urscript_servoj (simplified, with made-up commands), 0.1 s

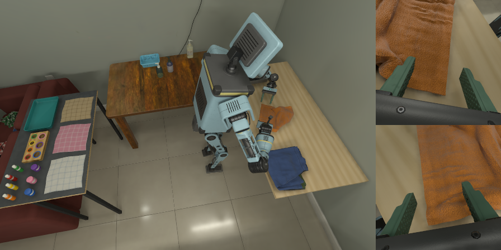R joints 33 53 -62 124 -139 35 2, 346 -102 868, 37 67 -64, 88 -47 2, 67. L joints 72 32 -86 67 -54 71 -99, 446 106 866, -37 -69 -62, -88 47 1, 66. Torso joints 505. Base. Camera -341 -901 2207, 5 55 -83, 99 -15 -4
right: servoj([0.5704, 0.9318, -1.0764, 2.1666, -2.4241, 0.6063, 0.0268])
right: rq_move(100)
left: servoj([1.2585, 0.5587, -1.4965, 1.1761, -0.9378, 1.2362, -1.7338])
left: rq_move(102)
set_torso([0.505])
set_base([0.000, 0.000, 0.0000])

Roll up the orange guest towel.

right: servoj([0.5465, 0.9141, -1.0798, 2.1442, -2.4489, 0.5814, 0.0211])
left: servoj([1.2427, 0.5477, -1.4994, 1.1718, -0.9446, 1.2193, -1.7381])
